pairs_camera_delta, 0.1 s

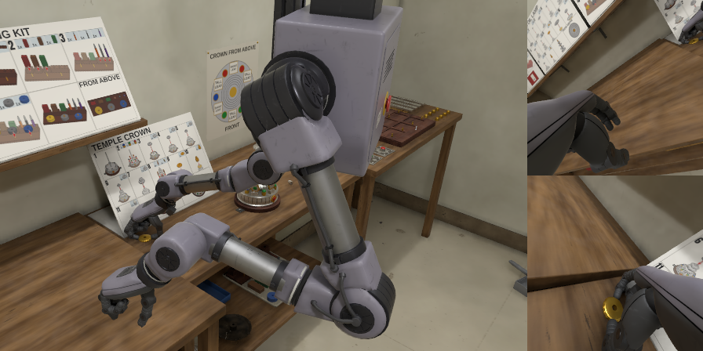R -362 195 1545, -7 89 45, -100 -7 0, 20, tips 15 22 108, 23 70 109, 5 44 70, -11 40 62, -27 37 56. L -258 268 971, -12 90 41, 92 26 -29, 40, tips 15 -19 124, 23 -75 125, 5 -74 125, -11 -40 66, -27 -38 59. Base. Camera 888, 5 -89 -45

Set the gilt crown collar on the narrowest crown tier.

R: position x=+0 y=+1 z=+0 rotation rx=+0.0 ry=+0.0 rz=+0.0 grip=-15 thumb thumb_x=+0 thumb_y=+3 thumb_z=+0 index index_x=+0 index_y=-3 index_z=-1 middle middle_x=+0 middle_y=+0 middle_z=-3 ring ring_x=+0 ring_y=+0 ring_z=-3 little little_x=+0 little_y=+0 little_z=-1 | L: position x=+0 y=+0 z=+0 grip=+1 thumb thumb_x=+0 thumb_y=+0 thumb_z=+0 ring ring_x=+0 ring_y=+0 ring_z=+0 little little_x=+0 little_y=+0 little_z=-1
